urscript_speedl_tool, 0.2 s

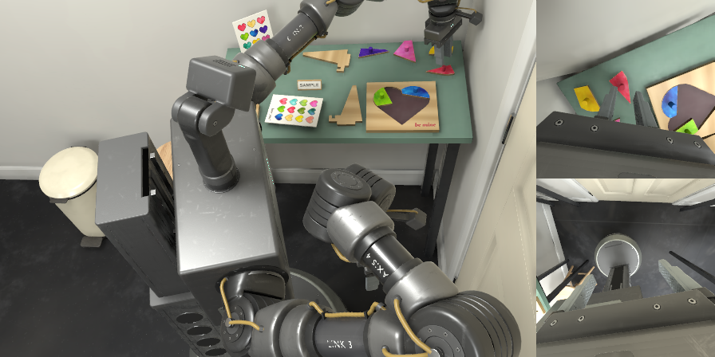R 42 894 428, 0 100 0, 15 0 -99, 110. L 330 1089 1106, 12 99 -11, -67 -1 -75, 30. Base. Camera 1152, -12 82 56, 99 15 0

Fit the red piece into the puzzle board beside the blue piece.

speedl(in_tool([0.000, 0.000, 0.000, 0.00, 0.00, 0.00]), a=5) # right
rq_move(0) # right
speedl(in_tool([0.002, -0.015, -0.001, -0.01, 0.04, 0.11]), a=5) # left
rq_move(186) # left
set_base([0.000, 0.000, 0.00])
